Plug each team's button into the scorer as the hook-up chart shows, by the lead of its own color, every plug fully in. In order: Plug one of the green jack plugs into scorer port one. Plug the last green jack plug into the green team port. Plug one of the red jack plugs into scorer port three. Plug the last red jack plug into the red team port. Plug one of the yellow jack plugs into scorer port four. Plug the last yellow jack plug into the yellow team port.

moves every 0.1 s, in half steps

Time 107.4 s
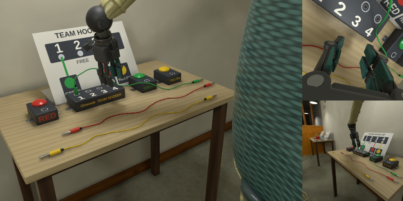C526 R467594502510596525554474580046e554468508

R595494536493478465500e542500537
R593498544493480465500e536506535
R589502553493480465500e534508534
R587504559493478465500e530512532
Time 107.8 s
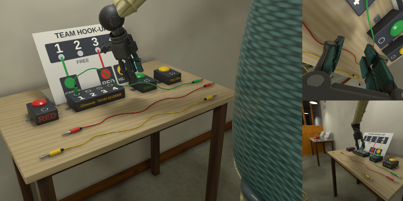C526 R484594510527594523537468587046e563468516

R585504559493478465500e527510526
R585504559493480465500e525508523
R585504559493480465500e523510522
R584506558494478467500e520510521
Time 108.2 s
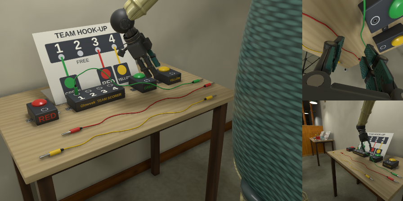C526 R502594523545586524514467593046e570470522

R584506558494478467500e518508518
R584506558496478466500e515508515
R582508559496478466500e512510514
R582506559493478465500e511510512
